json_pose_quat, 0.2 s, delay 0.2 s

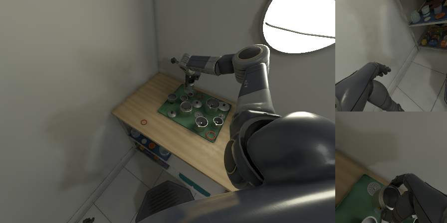R 641 -445 951, 1 0 -100, 46 -89 0, 63, tips 15 9 125, 24 87 126, 6 87 125, -10 43 56, -22 41 51. L 140 363 633, 0 0 -100, -100 -10 0, 96, tips 15 12 123, 21 -106 124, 4 -106 125, -13 -107 122, -28 -104 102. Base. Camera 101 -31 1493, 55 -25 -80, -41 -91 0
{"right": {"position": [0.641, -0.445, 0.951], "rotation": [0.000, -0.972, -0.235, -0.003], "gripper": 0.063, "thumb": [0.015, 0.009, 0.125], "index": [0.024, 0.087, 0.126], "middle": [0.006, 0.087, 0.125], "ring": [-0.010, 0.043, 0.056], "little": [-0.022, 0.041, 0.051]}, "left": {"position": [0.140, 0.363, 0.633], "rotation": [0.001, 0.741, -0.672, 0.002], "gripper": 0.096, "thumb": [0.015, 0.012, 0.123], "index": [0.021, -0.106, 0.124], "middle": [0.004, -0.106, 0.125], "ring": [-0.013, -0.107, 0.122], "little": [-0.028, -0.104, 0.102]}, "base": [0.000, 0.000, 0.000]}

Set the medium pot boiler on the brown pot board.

{"right": {"position": [0.605, -0.478, 0.969], "rotation": [0.002, -0.996, -0.085, 0.000], "gripper": 0.048, "thumb": [0.017, 0.039, 0.119], "index": [0.023, 0.072, 0.125], "middle": [0.006, 0.071, 0.122], "little": [-0.021, 0.041, 0.051]}}
